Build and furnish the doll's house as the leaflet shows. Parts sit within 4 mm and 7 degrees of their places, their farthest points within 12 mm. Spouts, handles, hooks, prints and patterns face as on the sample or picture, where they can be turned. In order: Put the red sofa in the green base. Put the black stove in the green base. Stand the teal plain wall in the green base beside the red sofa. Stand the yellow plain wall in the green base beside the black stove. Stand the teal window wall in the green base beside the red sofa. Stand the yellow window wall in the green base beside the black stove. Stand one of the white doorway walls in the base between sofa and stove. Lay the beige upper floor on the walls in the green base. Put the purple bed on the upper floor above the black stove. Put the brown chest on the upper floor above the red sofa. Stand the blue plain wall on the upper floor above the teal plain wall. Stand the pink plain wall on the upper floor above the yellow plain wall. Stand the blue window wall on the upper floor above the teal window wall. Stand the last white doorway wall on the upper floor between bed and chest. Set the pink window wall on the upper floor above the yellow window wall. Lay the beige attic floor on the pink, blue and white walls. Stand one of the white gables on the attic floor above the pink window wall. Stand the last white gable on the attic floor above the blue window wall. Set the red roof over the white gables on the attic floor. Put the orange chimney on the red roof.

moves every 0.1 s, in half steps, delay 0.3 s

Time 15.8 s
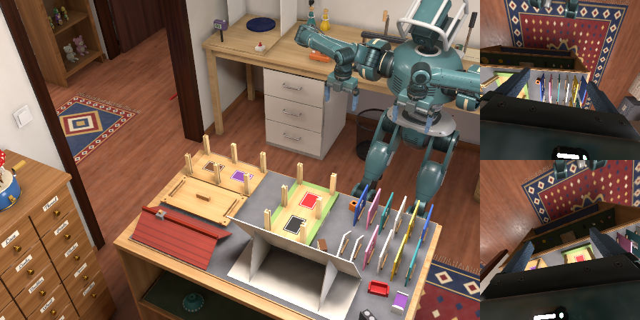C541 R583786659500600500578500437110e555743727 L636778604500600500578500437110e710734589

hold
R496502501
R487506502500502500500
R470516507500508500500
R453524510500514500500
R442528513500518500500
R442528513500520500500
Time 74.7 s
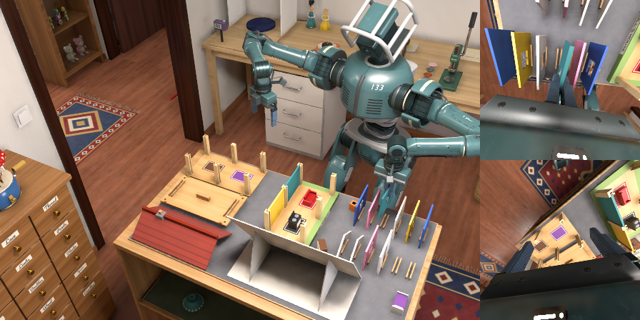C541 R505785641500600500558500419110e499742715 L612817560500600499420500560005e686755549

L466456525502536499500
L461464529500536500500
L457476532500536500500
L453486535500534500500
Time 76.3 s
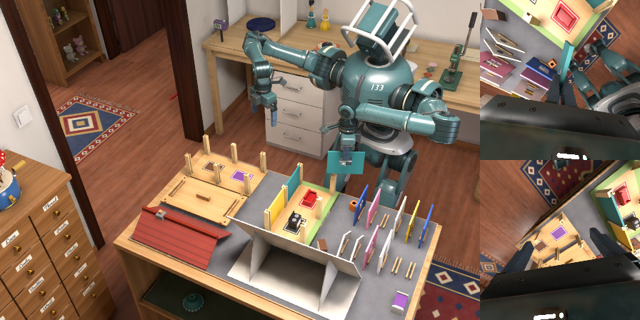C541 R505785641500600500558500419110e499742715 L575797588500600500517500599005e641737548

L439500545498530501500
L437508547501524502500
L452518536501514502500
L468522521500506500500
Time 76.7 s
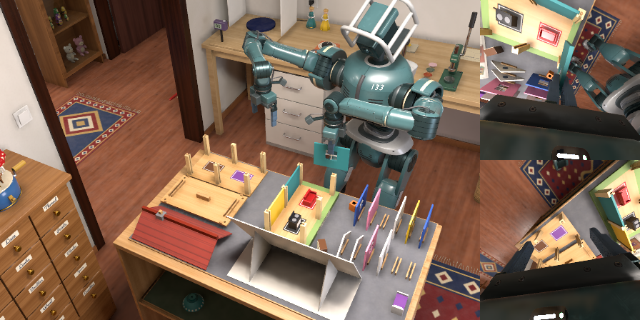C541 R505785641500600500558500419110e499742715 L563796597500600499542501591005e627736553

L484524509500502500500
L495522504
L500514500
hold
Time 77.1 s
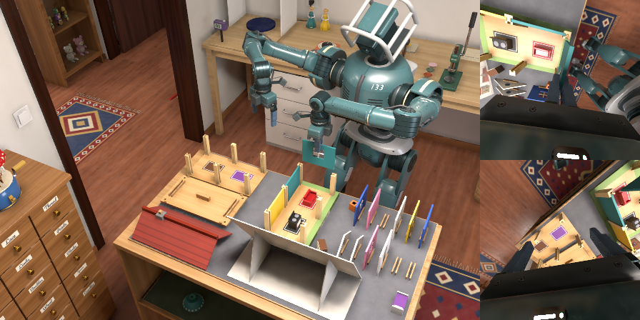C541 R505785641500600500558500419110e499742715 L554800603500600500550500586005e615738558

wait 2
L500500500
L500502500
L500506500
L498510501
L498510501
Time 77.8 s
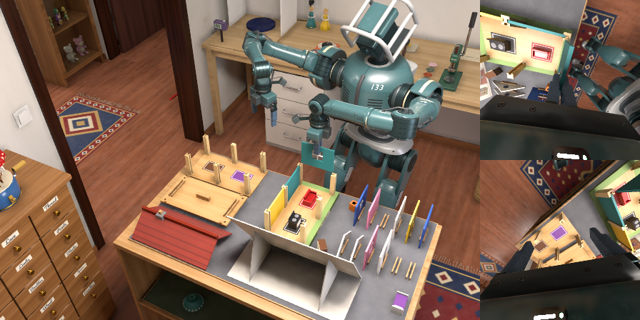C541 R505785641500600500558500419110e499742715 L554803604500600500550500586005e613739558

L498510501
L501510502
L500510500
L500508500
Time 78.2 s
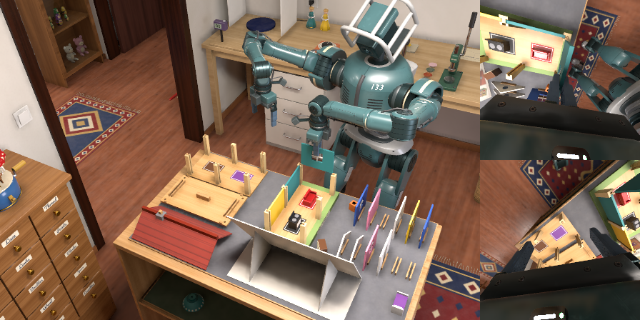C541 R505785641500600500558500419110e499742715 L553804604500600500550500586005e613740558

L500506500
L500504500
L500502500
hold
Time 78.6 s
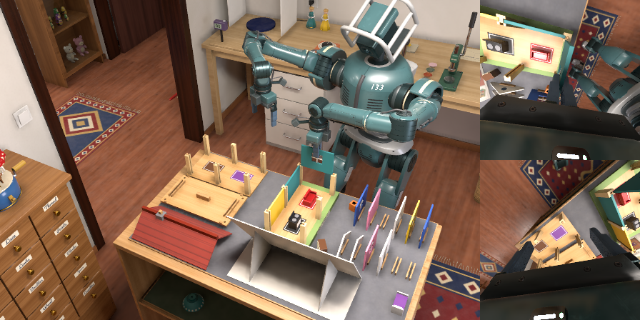C541 R505785641500600500558500419110e499742715 L553807604500600500550500586005e613741558

hold
L500510500
L500524500
L500542500
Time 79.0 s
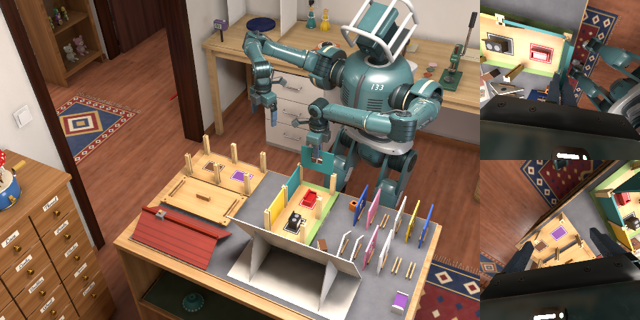C541 R505785641500600500558500419110e499742715 L553807604500600500550500586005e613742558

L499558498
L500568500e490530497
L500570500e488528501
L499564498
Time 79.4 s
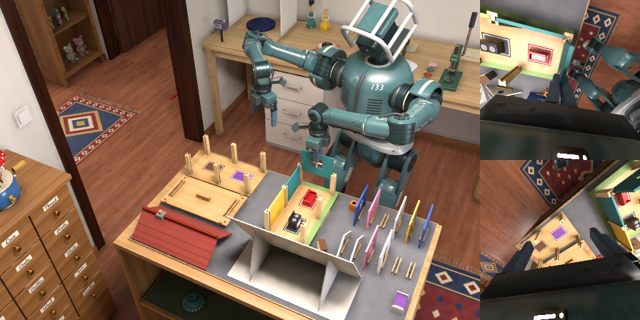C541 R505785641500600500558500419110e499742715 L553814604500600500550500586005e612744557

L499552498
L499534498
L499520498
hold
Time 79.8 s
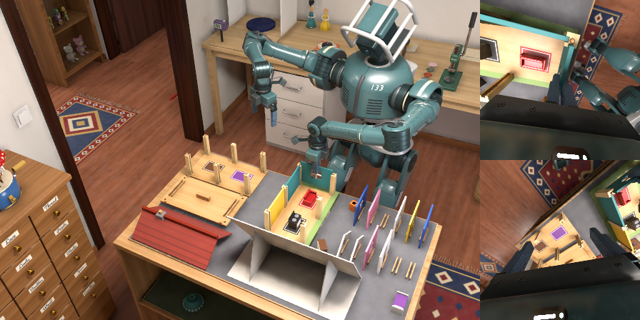C541 R505785641500600500558500419110e499742715 L553828604500600500550500586005e609751557

hold
hold
L499500498500500500519
hold
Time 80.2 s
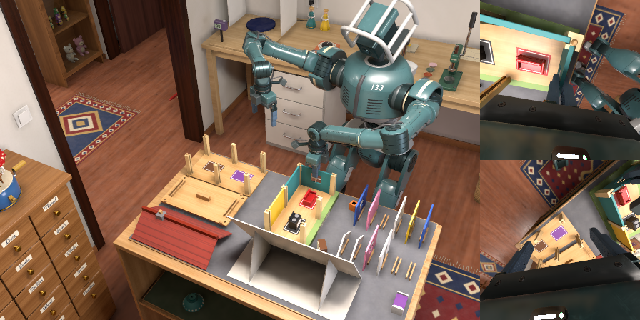C541 R505785641500600500558500419110e499742715 L553832604500600500551500586005e608754557

hold
hold
hold
hold
L500494500
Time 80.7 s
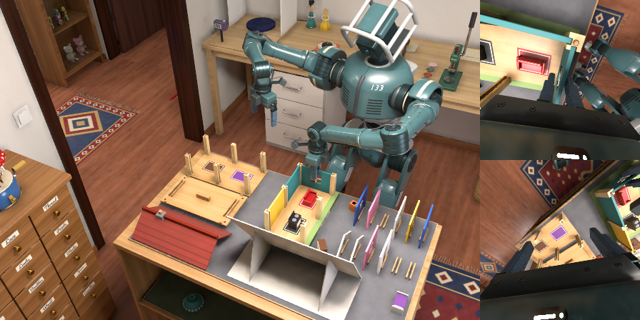C541 R505785641500600500558500419110e499742715 L553832604500600500550500586024e608754557

L501480502
L501462502
L502446499
L512442489500502500500
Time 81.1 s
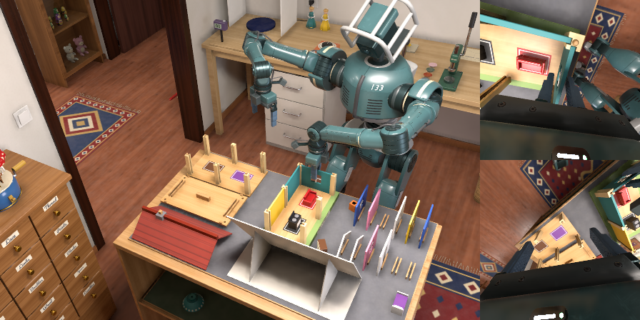C541 R505785641500600500558500419110e499742715 L553832604500600500550500586024e608753557

L530452473501506502500
L549468456502514503500
L563482443504526505500
L564492442504534505500e592502459
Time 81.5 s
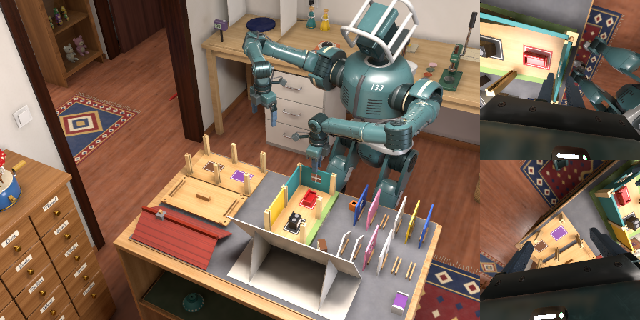C541 R505785641500600500558500419110e499742715 L554821603500600500551500586024e611748556

L556498448505536504500e588504467
L549500456506536505500
L548502457506536505500
L548502457505536504500
